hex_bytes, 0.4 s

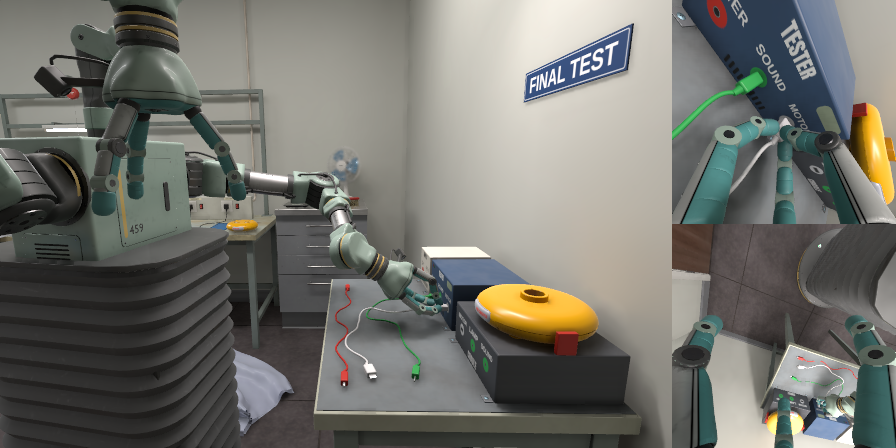R -197 35 400, 0 100 0, 19 0 98, 142, tips 0 -82 147, 71 41 147, -71 41 147. L 229 333 769, 85 53 -3, 53 -85 0, 6, tips 0 3 145, 14 -6 144, -13 -6 144. Base. Camera 386, 0 18 98, 100 1 0

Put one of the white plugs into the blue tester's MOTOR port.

8048007FE8008008000008008008008008008008008008007F680C801800800800EF980087283097C7808FB6857848F6800800800
